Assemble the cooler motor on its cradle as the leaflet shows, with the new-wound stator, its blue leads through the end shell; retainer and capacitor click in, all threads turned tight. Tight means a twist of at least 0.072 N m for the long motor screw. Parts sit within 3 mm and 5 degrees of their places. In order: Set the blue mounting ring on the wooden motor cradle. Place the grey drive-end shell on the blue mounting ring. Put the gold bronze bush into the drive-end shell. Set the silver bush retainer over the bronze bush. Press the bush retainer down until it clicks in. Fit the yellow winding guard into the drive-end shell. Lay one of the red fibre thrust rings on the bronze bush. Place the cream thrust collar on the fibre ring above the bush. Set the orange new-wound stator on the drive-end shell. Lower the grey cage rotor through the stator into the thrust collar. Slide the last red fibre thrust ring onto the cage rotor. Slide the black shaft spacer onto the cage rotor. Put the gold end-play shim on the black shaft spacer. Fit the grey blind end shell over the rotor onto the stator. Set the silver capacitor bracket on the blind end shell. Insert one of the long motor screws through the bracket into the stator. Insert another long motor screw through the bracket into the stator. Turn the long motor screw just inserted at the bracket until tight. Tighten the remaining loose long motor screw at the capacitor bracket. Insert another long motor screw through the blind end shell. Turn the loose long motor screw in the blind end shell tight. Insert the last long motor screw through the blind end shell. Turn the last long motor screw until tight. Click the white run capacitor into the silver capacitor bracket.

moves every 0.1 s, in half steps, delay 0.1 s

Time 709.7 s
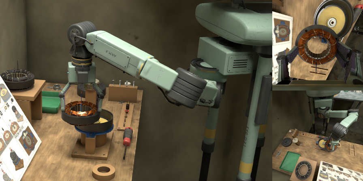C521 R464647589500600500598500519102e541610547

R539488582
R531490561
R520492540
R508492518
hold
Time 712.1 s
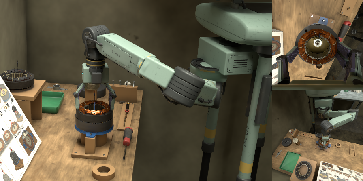C521 R473654605501600500598499519102e540610548

hold
hold
R500494500
R500500500
R500500500
R500498500
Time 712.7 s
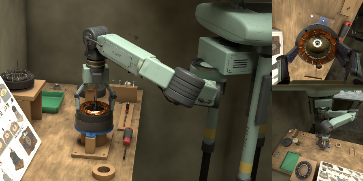C521 R473655605501600500598500519102e540610547

R501494501501498501500
hold
R501490501500500500500
hold
R501500499500500500510
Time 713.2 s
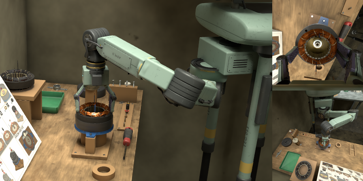C521 R473656605500600500598500519102e540611547

R501500499500500500509
hold
R500502500
hold
hold
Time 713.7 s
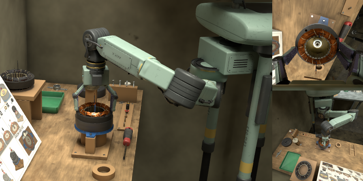C521 R473656605500600500598500519111e540611547

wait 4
R500502500
hold
hold
hold
R500474500
R499446501
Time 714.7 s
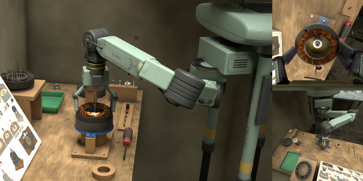C521 R473656605500600500598500519111e540611547

R499426507
R499422516500502500500
R495438541500504500500
R492464568500506500500
R490486588500508500500
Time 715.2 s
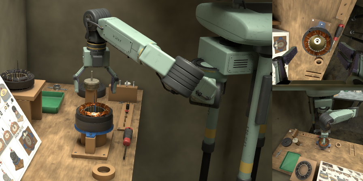C521 R472639610500600500598500518111e537603552

R489496598500510500500
R487500602500510500500e427496550
R486500604500510500500e419510553
R487504602501508501500e428506558
R489504601501508501500
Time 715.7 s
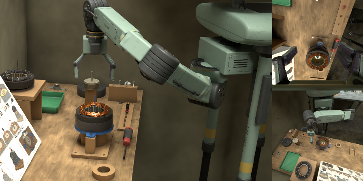C521 R469637636500600500600500510111e519600565

R489504601501510501500
R487506602501510501500e431516572
R487510600501508501500e432524574
R487510602500510500500
R489508601500510500500
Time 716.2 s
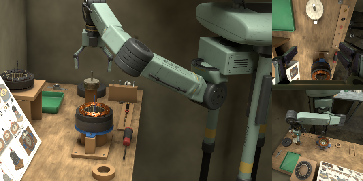C521 R466639663500600500600500501111e502601584

R489508598501508501500
R489506577501506501500
R494504554501506501500
R497502527
hold
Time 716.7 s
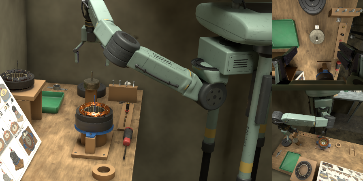C521 R463641686501600499600499494111e493601604

hold
hold
hold
R499516499500500500460
R496534499500500500460
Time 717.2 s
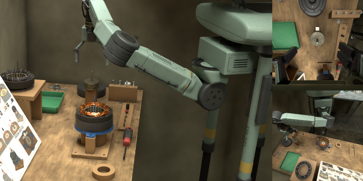C521 R463641687500600500600500494111e493601605

R497546500500500500460
R500548500500500500460
R500540500501500501460
R501530499500500500460
R499516499500500500460
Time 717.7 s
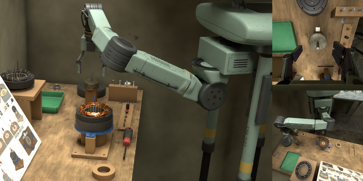C521 R462652687500600500600500494082e491606603

R500506500500500500460
R500500500500500500460
hold
hold
R500500500500500500463
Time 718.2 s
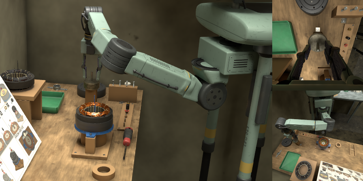C521 R462654687500600500600500494037e491607602

hold
hold
hold
hold
hold
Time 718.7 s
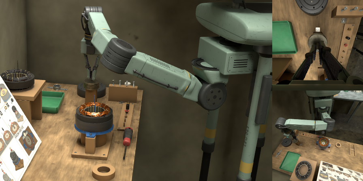C521 R462654687500600500600500494008e491607602

hold
hold
R500480500
R500460500
R500446500
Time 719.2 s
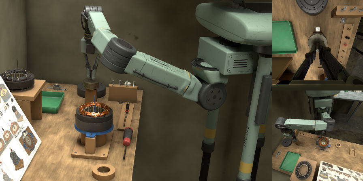C521 R462652687500600500600500494007e491606602

R500442500
R501444501
R501444501
R503446500
R501446499
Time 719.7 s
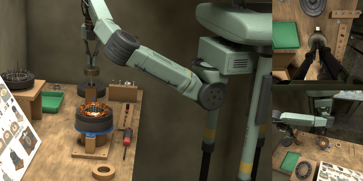C521 R462638687500600500600500494007e493601605

R498452493
R498456482
R498464452
R497472424
R493474404
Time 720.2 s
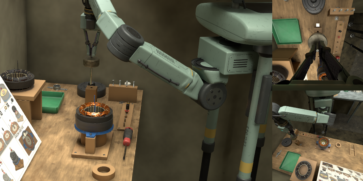C521 R462627679500600500600500494007e496596603

R493474398
R494472394
R494472394
R494470394
R493472396
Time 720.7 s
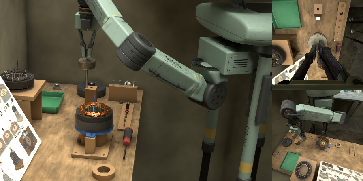C521 R460621651500600500600500494007e505597584

R493472396
R494476405e541498456
R495484425e537494466
R499492442e529496475
R510496447e536498470
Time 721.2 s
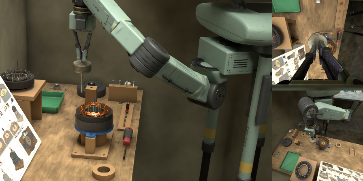C521 R459616627500600500600500494007e515597571

R527496435e549498458
R546496423e566502446
R559500421e575506444
R551520436e566518449
R538540456e546530456
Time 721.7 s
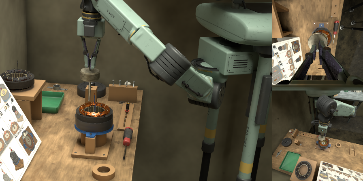C521 R469617608499600500600501494007e529598559

R517550478e524532468
R507546493e510526480
R501526499e502514491
Re501504499
hold
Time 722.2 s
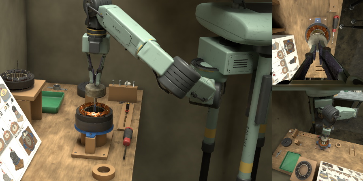C521 R473628604500600500600500494007e536605552

hold
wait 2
R500502503
R500508503
R500508500
R501506499
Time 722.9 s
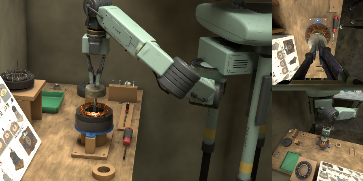C521 R472629604500600500600500494007e536605552

hold
hold
hold
R500504500
R500512500
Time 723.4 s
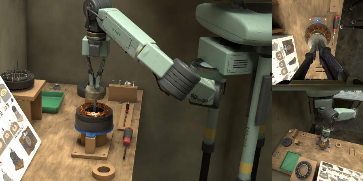C521 R473631604500600500600500494007e536606551

R500514500
R500510500
R500504500
hold
hold
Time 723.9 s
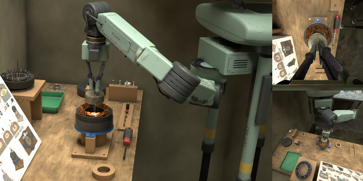C521 R472634604500600500600500494007e536608550

hold
R501508501
R501524501
R501538501e514504491
R501546501e524492492
R503546500e517498494
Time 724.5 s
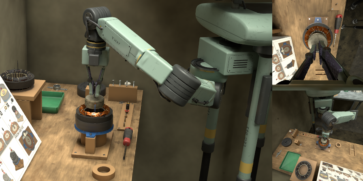C521 R472640604500600500600500494007e537609549

R501540499e508512491
R500528500e504514493
R500514500e501508496
R500504500e501502499
hold
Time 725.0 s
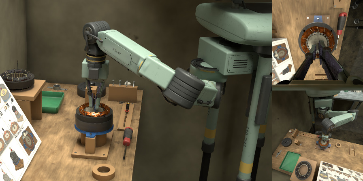C521 R473650604500600500600500494007e540611547

hold
hold
R501502501500500500510
hold
hold
hold
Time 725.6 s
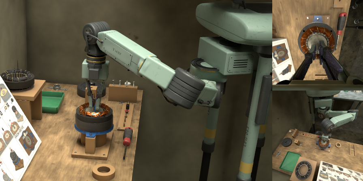C521 R473650604500600500600500494013e540611547

hold
hold
R500474500500500500510
R500448503
R508440518
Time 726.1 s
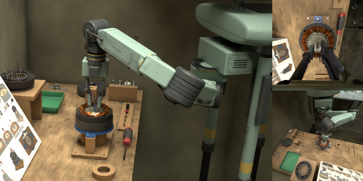C521 R473647604500600500600500494021e540610548

R516446539
R525468564
R533488585
R540502596
R540512596
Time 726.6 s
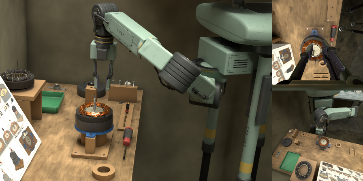C521 R479637620500600500600500494027e536602553

R538528592e451506523
R535544589e443516524
R532558581e437528524
R530564577e435534527
R532566575e441526532
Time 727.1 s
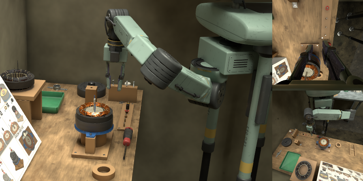C521 R489648644500600499600500494027e523602561

R530566574e439526539
R530568577e431536545
R529566575e439524552
R530566574e446510559
R528562570e446524559
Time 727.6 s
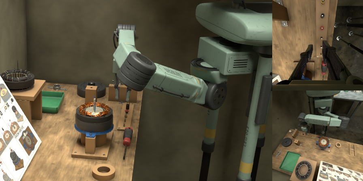C521 R496666664500600499600500494027e506609573

R522550553e450544546
R514536532e467536530
R508518515
hold
R499500501
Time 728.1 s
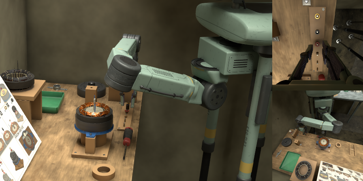C521 R501676674500600500600500494027e495615584

hold
hold
hold
R499516499
R497530497
R497532497
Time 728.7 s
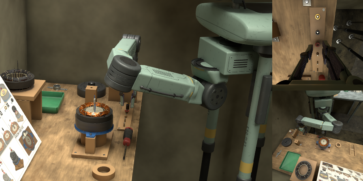C521 R501677674500600500600500494027e495616584

R500522500
R500512500
hold
hold
hold
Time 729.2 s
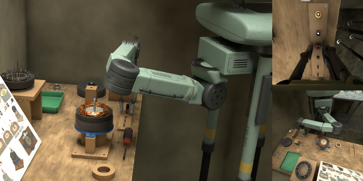C521 R500683674500600500600500494027e495618584

R500500500500500500484
hold
hold
hold
hold
hold
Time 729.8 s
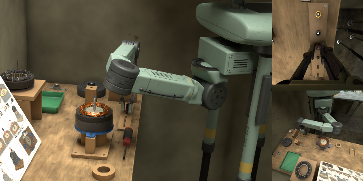C521 R500683674500600500600500494015e495618584

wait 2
R500478500
R500458497
R492448482
R484444464
R478438444
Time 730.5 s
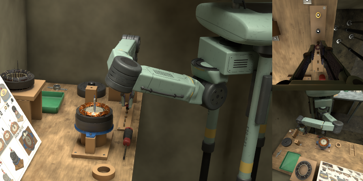C521 R500675672500600500600500494015e497615582

R473438432
R470436426
R467434424
R468436425
R468436425
